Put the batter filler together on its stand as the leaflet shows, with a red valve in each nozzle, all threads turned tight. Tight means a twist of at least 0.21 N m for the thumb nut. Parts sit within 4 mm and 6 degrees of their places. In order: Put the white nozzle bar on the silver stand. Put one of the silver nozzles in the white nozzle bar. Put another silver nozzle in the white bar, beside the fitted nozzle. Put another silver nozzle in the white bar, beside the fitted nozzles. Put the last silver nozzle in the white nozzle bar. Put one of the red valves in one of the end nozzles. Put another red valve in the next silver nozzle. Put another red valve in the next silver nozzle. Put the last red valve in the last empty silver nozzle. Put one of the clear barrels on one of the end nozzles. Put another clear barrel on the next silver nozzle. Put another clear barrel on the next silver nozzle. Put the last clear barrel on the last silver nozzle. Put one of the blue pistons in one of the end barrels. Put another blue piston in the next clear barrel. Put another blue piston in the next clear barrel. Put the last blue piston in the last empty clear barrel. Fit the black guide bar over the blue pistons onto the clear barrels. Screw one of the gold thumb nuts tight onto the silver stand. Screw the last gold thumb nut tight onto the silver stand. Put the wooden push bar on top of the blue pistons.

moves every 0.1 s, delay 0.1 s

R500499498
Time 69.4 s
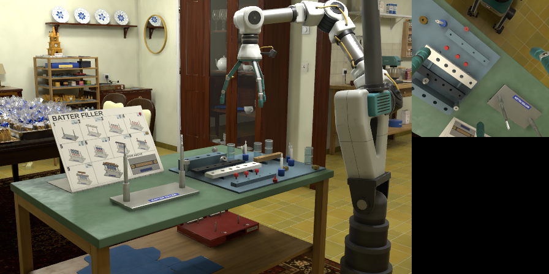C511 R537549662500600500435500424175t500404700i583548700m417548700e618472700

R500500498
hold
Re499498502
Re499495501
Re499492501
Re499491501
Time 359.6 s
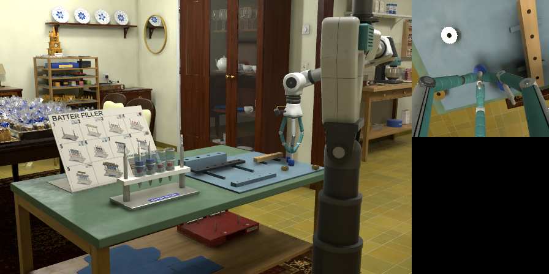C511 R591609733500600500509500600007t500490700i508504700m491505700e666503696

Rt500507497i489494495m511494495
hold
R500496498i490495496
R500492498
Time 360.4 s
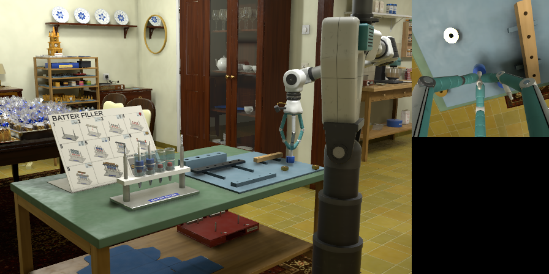C511 R591605733500600500509500600005t500490699i507504699m491505699e667503696

hold
hold
R500498499
hold
R498496498e499505500
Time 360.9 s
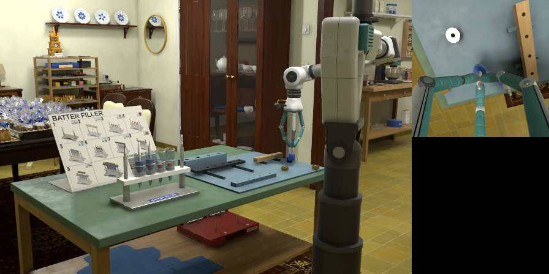C511 R591603733500600500509500600005t500490699i507504699m491505699e668503695

R491485492e498503501
R482473485e495502503
R468468474
R456469464
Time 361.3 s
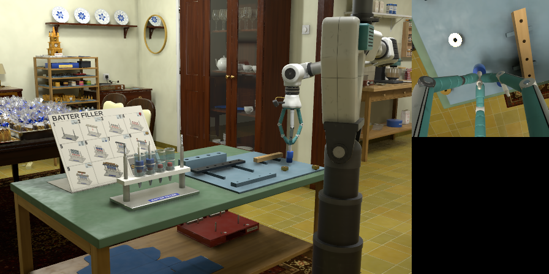C511 R588598731500600500509500600005t500490699i507504699m491505699e667504695

R447471458
R444473456
R443474455
R443474455
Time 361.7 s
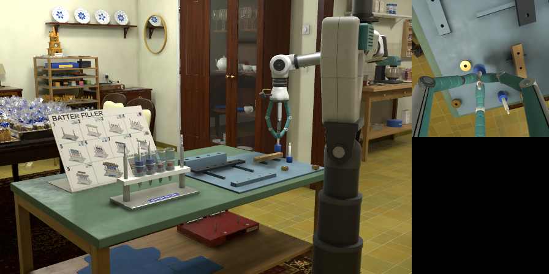C511 R571589719500600501509499600005t500490699i507504699m491505699e659501701

R443474454
R443474454500500500500
R443474454e442481517
R443474454e440480514
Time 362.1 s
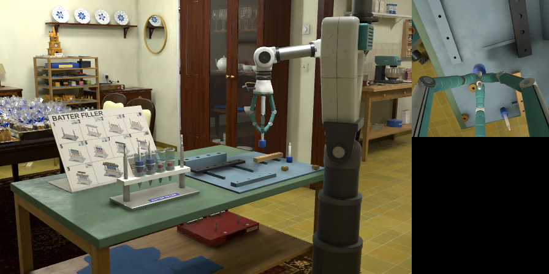C511 R553582705500600501509499600005t500490699i507504699m491505699e643496708

R443474454e438478511
R444475454e437479507
R443474455e436478503
R444474454
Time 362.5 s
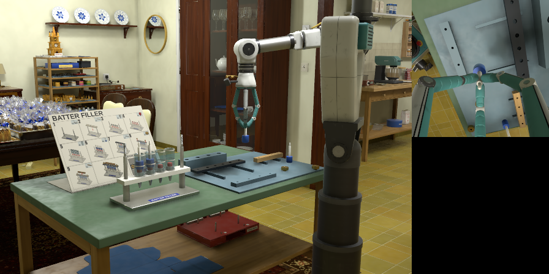C511 R535574691501600501509499600005t500490699i507504699m491505699e622489712

R443473455
R443474454
R443474455
R444475454i491494496m510495496e435482482
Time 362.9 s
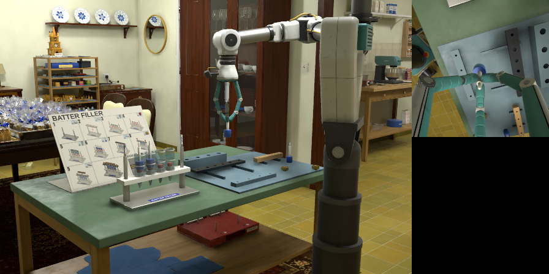C511 R517566678501600501509499600005t500490699i507504699m491505699e600482711

R444474454
R444474454
R443474454
R443474454
